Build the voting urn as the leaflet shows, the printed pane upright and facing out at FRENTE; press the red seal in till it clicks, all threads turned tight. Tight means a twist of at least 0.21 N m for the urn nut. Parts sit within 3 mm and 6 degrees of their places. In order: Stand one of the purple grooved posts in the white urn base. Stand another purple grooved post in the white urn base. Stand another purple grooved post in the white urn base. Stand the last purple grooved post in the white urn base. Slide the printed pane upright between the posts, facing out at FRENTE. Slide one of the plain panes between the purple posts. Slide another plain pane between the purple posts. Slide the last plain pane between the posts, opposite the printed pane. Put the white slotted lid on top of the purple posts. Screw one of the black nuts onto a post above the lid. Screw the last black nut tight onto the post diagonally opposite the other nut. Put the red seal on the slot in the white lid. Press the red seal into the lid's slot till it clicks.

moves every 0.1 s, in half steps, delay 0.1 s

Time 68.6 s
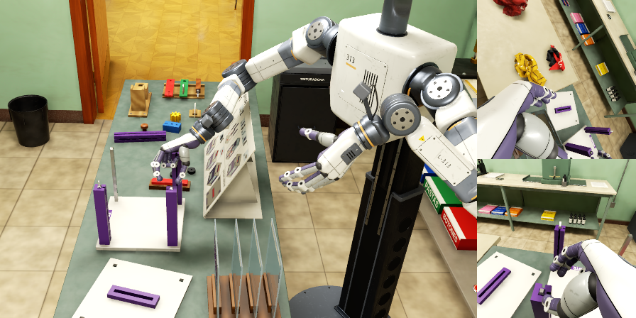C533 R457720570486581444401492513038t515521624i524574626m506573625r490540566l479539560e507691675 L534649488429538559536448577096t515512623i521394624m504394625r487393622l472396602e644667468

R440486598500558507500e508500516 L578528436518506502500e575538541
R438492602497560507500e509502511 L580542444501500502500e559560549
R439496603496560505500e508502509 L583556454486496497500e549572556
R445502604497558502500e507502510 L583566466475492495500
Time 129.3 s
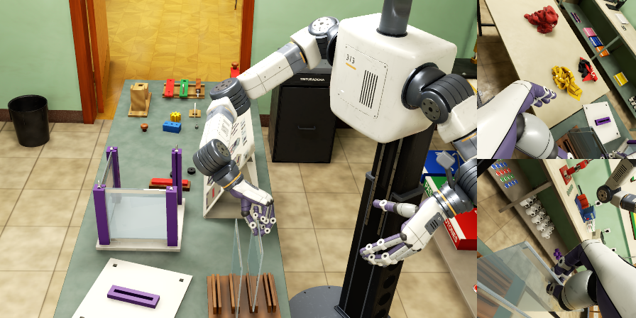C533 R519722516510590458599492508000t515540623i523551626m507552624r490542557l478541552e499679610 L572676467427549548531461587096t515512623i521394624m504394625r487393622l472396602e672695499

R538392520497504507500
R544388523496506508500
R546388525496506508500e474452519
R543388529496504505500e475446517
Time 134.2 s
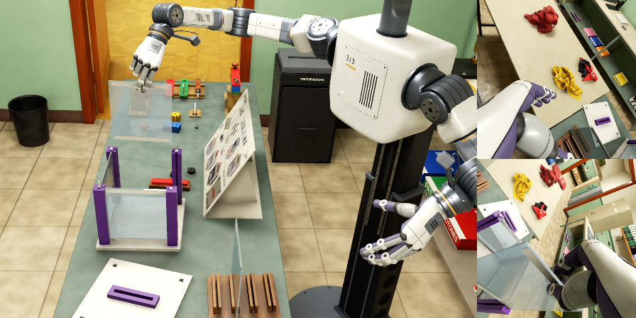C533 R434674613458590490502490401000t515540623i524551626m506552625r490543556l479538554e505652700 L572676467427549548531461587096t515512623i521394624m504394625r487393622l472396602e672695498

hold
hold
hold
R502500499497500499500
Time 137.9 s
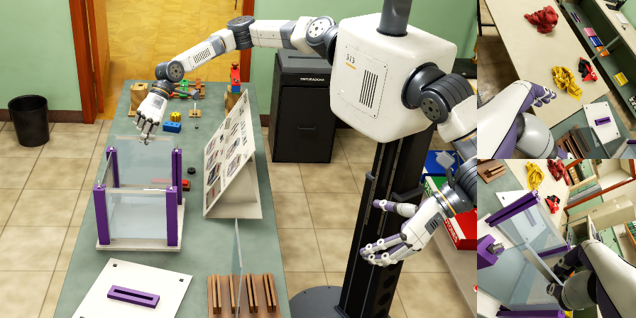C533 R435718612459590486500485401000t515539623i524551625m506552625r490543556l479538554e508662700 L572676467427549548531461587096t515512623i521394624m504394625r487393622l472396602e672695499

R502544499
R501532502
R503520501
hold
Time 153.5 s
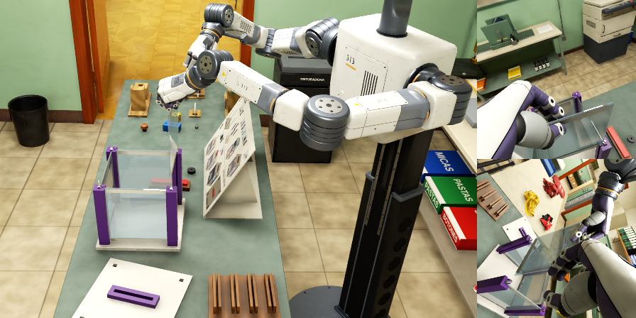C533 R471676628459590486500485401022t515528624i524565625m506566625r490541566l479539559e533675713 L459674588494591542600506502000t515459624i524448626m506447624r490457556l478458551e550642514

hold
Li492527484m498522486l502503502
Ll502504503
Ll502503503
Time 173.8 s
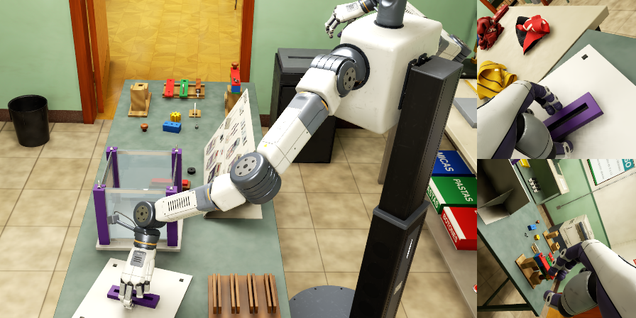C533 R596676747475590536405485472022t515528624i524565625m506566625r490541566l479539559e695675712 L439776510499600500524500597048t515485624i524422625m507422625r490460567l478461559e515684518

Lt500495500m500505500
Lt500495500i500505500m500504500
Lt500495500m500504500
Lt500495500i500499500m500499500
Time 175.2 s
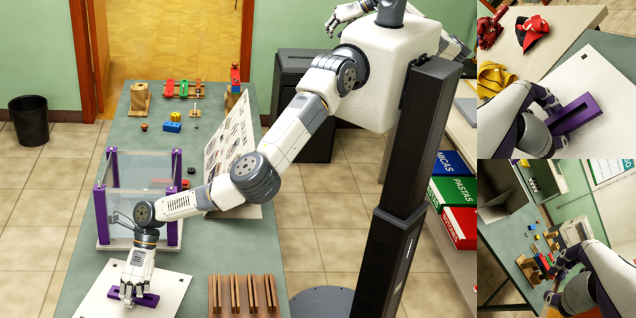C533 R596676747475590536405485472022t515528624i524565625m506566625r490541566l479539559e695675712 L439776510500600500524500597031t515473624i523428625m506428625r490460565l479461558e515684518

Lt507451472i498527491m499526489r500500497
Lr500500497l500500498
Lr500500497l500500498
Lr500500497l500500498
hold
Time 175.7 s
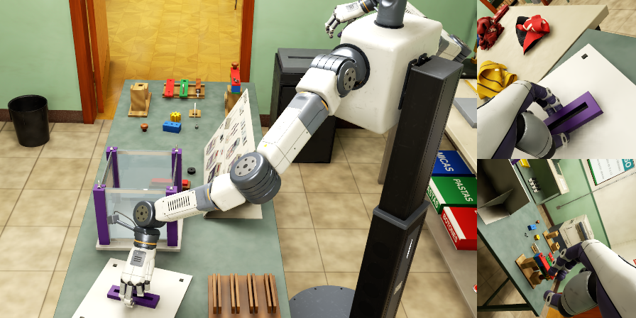C533 R596676747475590536405485472022t515528624i524565625m506566625r490541566l479539559e695675712 L439776510500600500524500597029t515472624i525428625m507428625r490460561l479460555e515684518

Lr500499498l502502500
hold
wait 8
L499486498
L499468498
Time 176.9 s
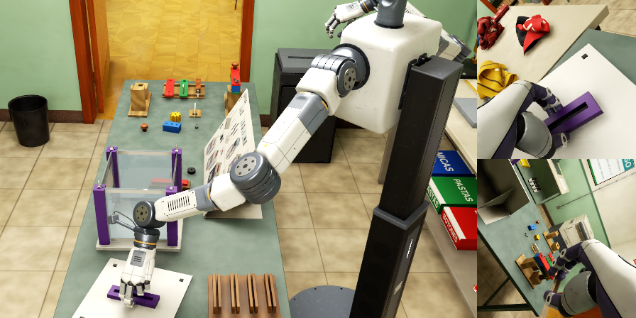C533 R596676747475590535405485472022t515528624i524565625m506566625r490541566l479539559e695675712 L439776510500600500524500597029t515472624i525428625m507428625r491459559l480462554e515684518

L498444497e503458472
L501428497
L502404499
L500390500e491404461
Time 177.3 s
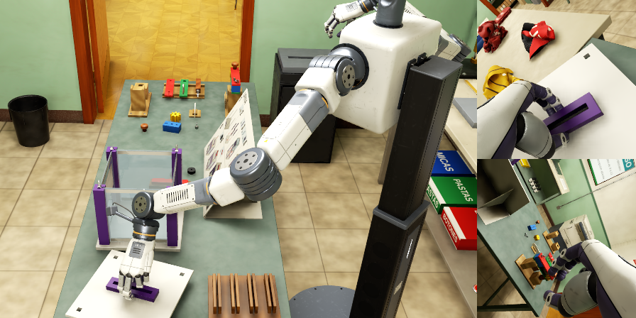C533 R595676747475590536405485472022t515528624i524565625m506566625r490541566l479539559e695674712 L439768509500600500524500597029t514472624i525428625m507428625r491459559l480462554e515678514

L498386501e491398465
L499388503e506424469
L499386506
L501382502
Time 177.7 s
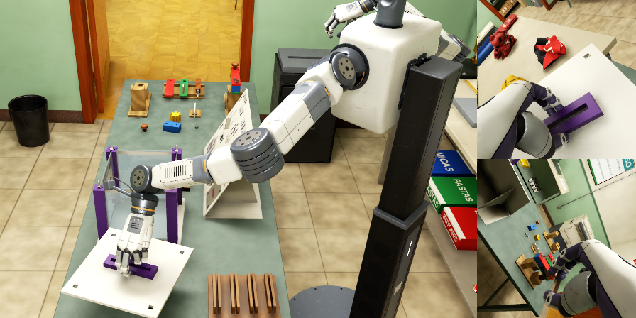C533 R595676747475590536405485472022t515528624i524565625m506566625r490541566l479539559e695675711 L439745510500600500524500597029t514472624i525428625m507428625r491459559l480462554e514660507

L502382499e540514478
L499380498e536528486
L497388499e523520492
L498400501e511502495
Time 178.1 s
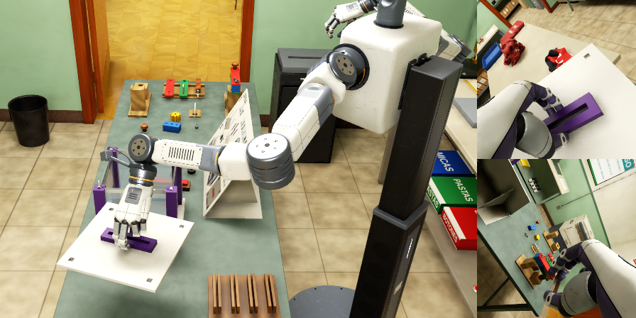C533 R596676747475590536405485472022t515528624i524565625m506566625r490541566l479539559e695675712 L439725510500600500524500597029t514472624i525428625m508428625r491459559l480462554e521661503

L500422500
L501444502
L503472501
hold
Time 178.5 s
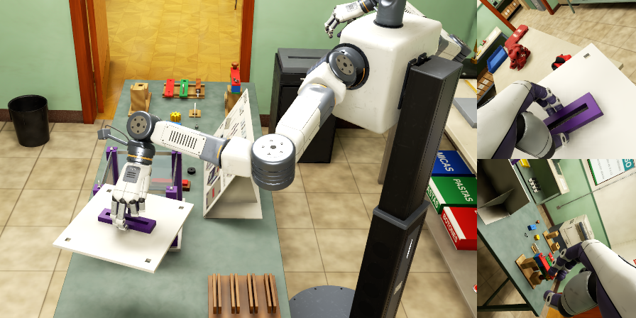C533 R596676747475590536405485472022t515528624i524565625m506566625r490541566l479539559e695674711 L439709510500600500524500597029t514472624i525428625m508428625r491459559l480462554e523661502

L500496500
hold
hold
L499496503
L499498510500504500500
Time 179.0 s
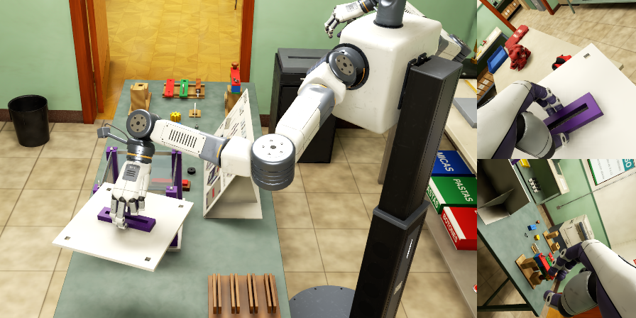C533 R595676747475590536405485472022t515528624i524565625m506566625r490541566l479539559e695674711 L439709510500600500524500597029t514472624i525428625m508428625r491459559l480462554e523661502

L495500525500510500500e493504504
L489502545500520500500e491512508
L484502566500528500500e486512512
L481500587500536500500e481512515
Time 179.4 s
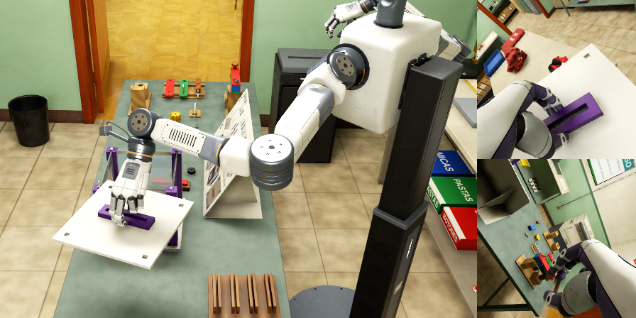C533 R596676747475590536405485472022t515528624i524565625m506566625r490541566l479539559e695674712 L438710514500600500530500595029t514472624i525428625m507428625r491459559l480462554e522662503

L481498602501542502500e476510518
L482492613501548502500e473512521
L483488622500552500500e470510523
L485480625500556500500e467510527
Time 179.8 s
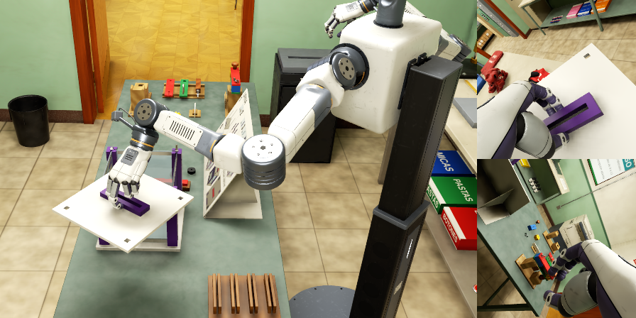C533 R596676747475590536405485472022t515528624i524565625m506566625r490541566l479539559e695674712 L435710529500600500551500586029t514472624i525428625m508428625r491459559l480462554e517664506

L489474628500558500500e466504528
L494468624501558502500e467500527
L500464618501556502500e469498526
L503460609503554501500e472498523
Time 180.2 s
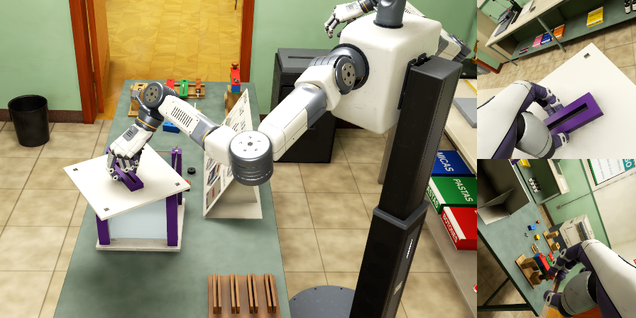C533 R595676747475590536405485472022t515528624i524565625m506566625r490541566l479539559e695674712 L431706556500600499581500558029t514472624i525428625m508427625r491459559l480462554e511665511

L505458598502550499500e472496523
L507460587502546499500e476496521
L509462575500540500500e479496519
L512466564501536502500
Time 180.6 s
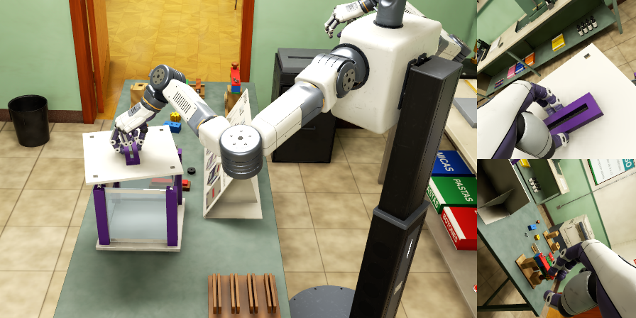C533 R596676747475590536405485472022t515528624i524565625m506566625r490541566l479539559e695674712 L432699575500600500596500527029t514472624i525428625m508427625r491459559l480462554e505664516

L510470551501530502500
L509476539502524499500
L506480527500516500500
L504486517500510500500
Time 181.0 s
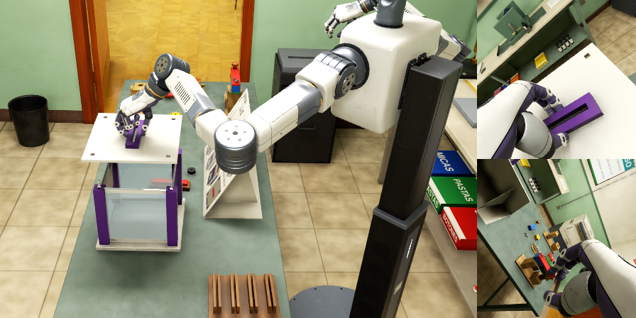C533 R596676747475590536405485472022t515528624i524565625m506566625r490541566l479539559e695674711 L434694586500600500600500506029t514472624i525428625m508427625r491459559l480462554e502662518

hold
hold
hold
hold
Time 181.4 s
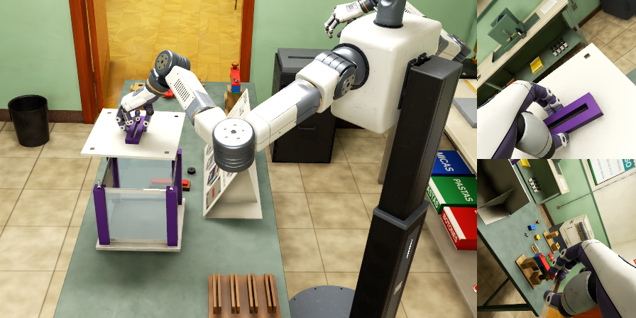C533 R596676747475590536405485472022t515528624i524565625m506566625r490541566l479539559e695674711 L434693588500600499600500502029t514472624i525428625m508427625r491459559l480462554e501662519

hold
L503496501
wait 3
L502508499
L502524499
L503548501
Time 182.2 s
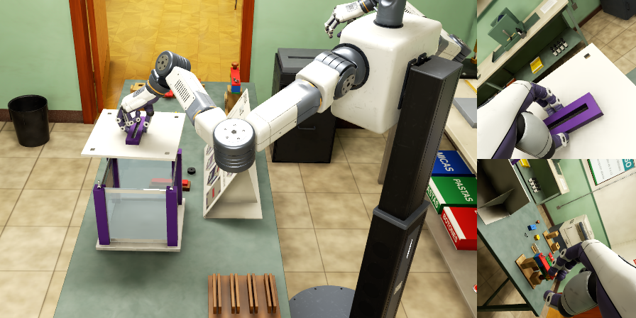C533 R596676747475590536405485472022t515528624i524565625m506566625r490541566l479539559e695674711 L434694588500600500600500502029t514472624i525428625m508427625r491459559l480462554e501662519

L502564499e513532498
L503572501
L500568500
L500552500
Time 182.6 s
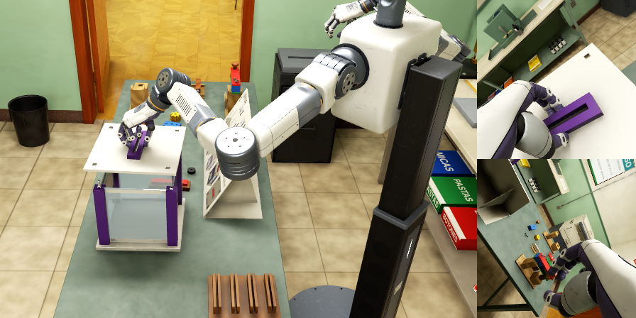C533 R596676747475590536405485472022t515528624i524565625m506566625r490541566l479539559e695675712 L434707588500600500600500502029t514472624i525428625m508427625r491459559l480462554e504667518

L502536499
L503516501
L503504501
hold
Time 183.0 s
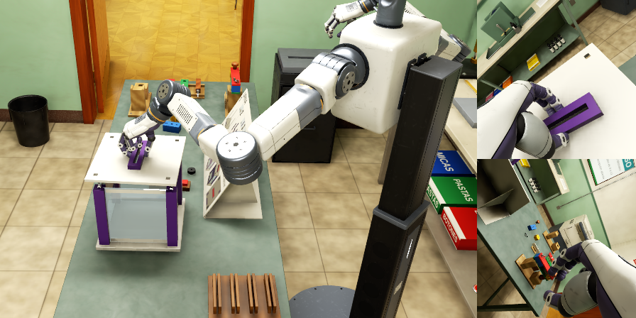C533 R596676747475590536405485472022t515528624i524565625m506566625r490541566l479539559e695674712 L434714588500600500600500502029t514472624i525428625m508427625r491459559l480462554e505670519

hold
L503498501500498500500
L503500501500496500500
L503500501500494500500
L503500501498494501500
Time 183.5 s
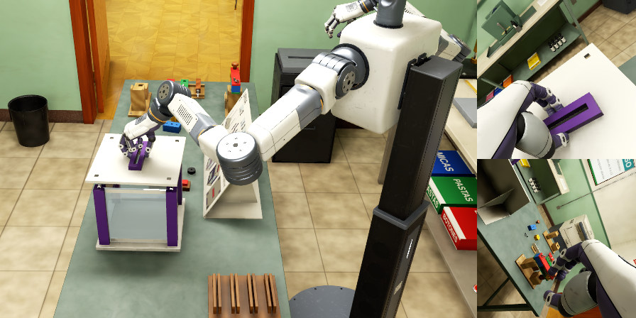C533 R596676747475590536405485472022t515528624i524565625m506566625r490541566l479539559e695674712 L435715588500600500600500503029t514472624i525428625m508427625r491459559l480462554e505671519

L503500501498494501500
L504502502
L503500501500498500500
hold
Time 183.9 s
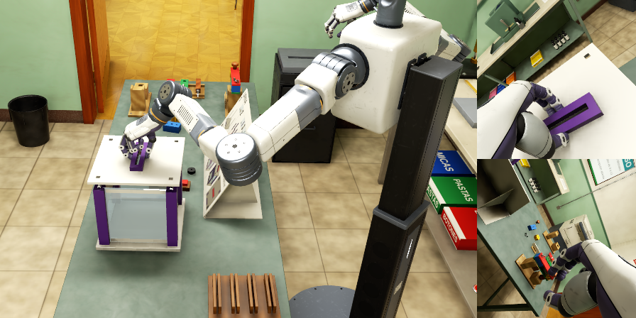C533 R596676747475590536405485472022t515528624i524565625m506566625r490541566l479539559e695674712 L435715588500600499600500507029t514472624i525428625m508427625r491459559l480462554e505672520

hold
L502500499
L502502499498498501500
L502506499
L502508499
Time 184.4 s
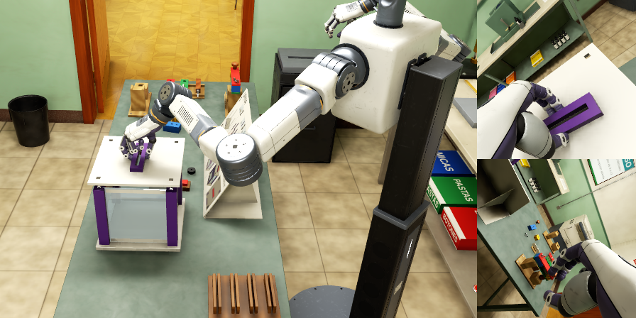C533 R596676747475590536405485472022t515528624i524565625m506566625r490541566l479539559e695674712 L435716588500600499600500507029t514472624i525428625m508427625r491459559l480462554e505672520

L502510499
L502510499
L501506502
hold
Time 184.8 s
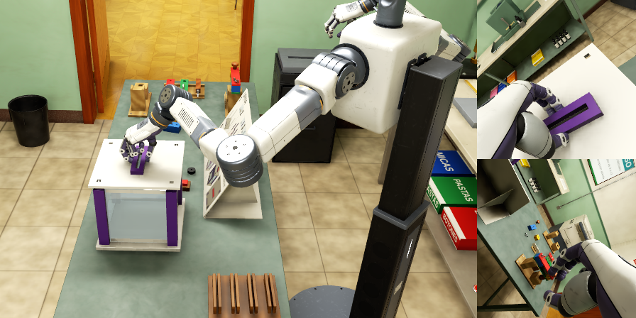C533 R596676747475590536405485472022t515528624i524565625m506566625r490541566l479539559e695674712 L435718588500600498600500508029t514472624i525428625m508427625r491459559l480462554e505673520

hold
L502496499
hold
hold
L500502500e504508499
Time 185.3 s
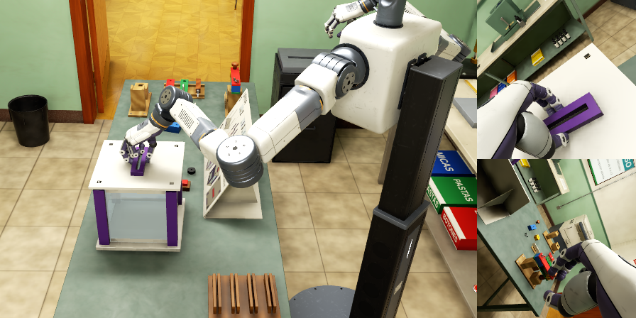C533 R596676747475590536405485472022t515528624i524565625m506566625r490541566l479539559e695674712 L435719588500600498600500508029t514472624i525428625m508427625r491459559l480462554e505674520

L500508500501502502500
L500514500
L500512500
hold
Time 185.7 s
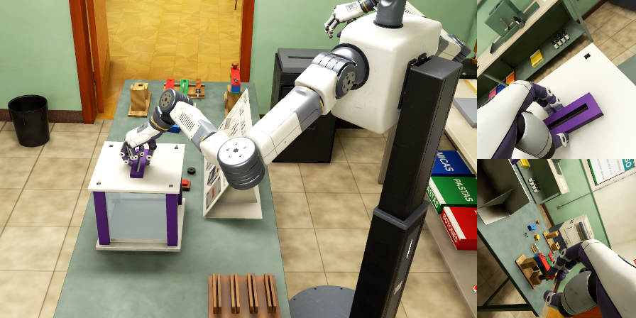C533 R596676747475590536405485472022t515528624i524565625m506566625r490541566l479539559e695674712 L435721588499600499600501507029t514472624i525428625m508427625r491459559l480462554e506675520

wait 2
L502502499t505462482i497521494m498521492l499500500
Lt501486496i499507499m499507498l499500500
Lt500501500i500499500m500499500l501500500
Lt500503500i500497500m500497500l501500500
Lt500505500i500495500m500495500
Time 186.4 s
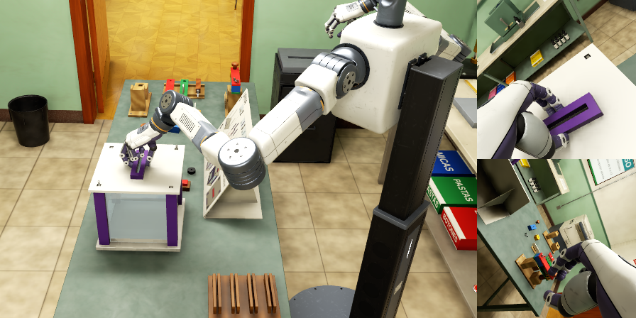C533 R596676747475590536405485472022t515528624i524565625m506566625r490541566l479539559e695674711 L435722588499600499600501507031t514473624i525428625m507427625r491459559l479462554e506675520

Lt501514500i499490500m500490500r500500502l500500502
Lt501515500i499492500m499491500l500499504
Lt501514500i499499500r499499504
Lr499500504l500500502
